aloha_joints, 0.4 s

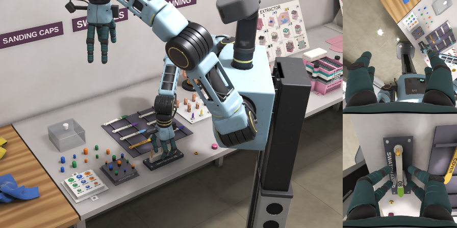R joints 76 51 -117 127 -122 67 -43, 303 -163 41, 0 0 -100, 61 -79 0, 32, tips 19 -24 131, 19 24 131, -19 24 131, -19 -24 131. L joints 154 6 -139 46 -23 115 -64, 454 141 624, 0 0 -100, 0 -100 0, 112, tips 19 66 131, 19 -66 131, -19 -66 131, -19 66 131. Torso joints 771. Base. Camera 187 1280 1168, 5 -84 -55, -100 -8 3
[2.691, 0.109, -2.425, 0.810, -0.410, 2.011, -1.116, 1.00, 0.019, 0.066, 0.131, 0.019, -0.066, 0.131, -0.019, -0.066, 0.131, -0.019, 0.066, 0.131, 1.330, 0.885, -2.046, 2.217, -2.131, 1.166, -0.744, 0.28, 0.019, -0.024, 0.131, 0.019, 0.024, 0.131, -0.019, 0.024, 0.131, -0.019, -0.024, 0.131, 0.771, 0.000, 0.000, 0.000]

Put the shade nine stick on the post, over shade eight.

[2.692, 0.109, -2.425, 0.811, -0.410, 2.011, -1.115, 1.00, 0.019, 0.066, 0.131, 0.019, -0.066, 0.131, -0.019, -0.066, 0.131, -0.019, 0.066, 0.131, 1.410, 0.953, -2.002, 2.293, -2.035, 1.227, -0.789, 0.28, 0.019, -0.024, 0.131, 0.019, 0.024, 0.131, -0.019, 0.024, 0.131, -0.019, -0.025, 0.131, 0.771, 0.000, 0.000, 0.000]
